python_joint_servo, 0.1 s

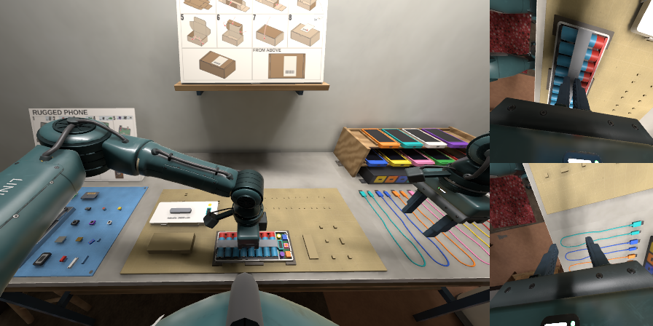R joints 108 91 -104 117 -88 94 -64, 343 -425 140, 0 0 -100, 100 1 0, 53. L joints 94 13 -108 110 88 -73 8, 339 -7 45, -1 0 -100, 100 2 -1, 8. Torso joints 403. Base. Head 0 38. Camera 115 0 494, 79 0 -61, 0 -100 0
right.servo_j([1.885, 1.584, -1.813, 2.042, -1.543, 1.638, -1.123])
right.gripper.move(0.053)
left.servo_j([1.634, 0.228, -1.877, 1.925, 1.534, -1.272, 0.136])
left.gripper.move(0.008)
torso.move(0.403)
base.move(0.000, 0.000, 0.000)
head.move(-0.001, 0.661)

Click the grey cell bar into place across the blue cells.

right.servo_j([1.882, 1.577, -1.816, 2.033, -1.542, 1.634, -1.126])
left.servo_j([1.603, 0.221, -1.901, 1.904, 1.503, -1.252, 0.130])
left.gripper.move(0.009)
head.move(0.001, 0.660)
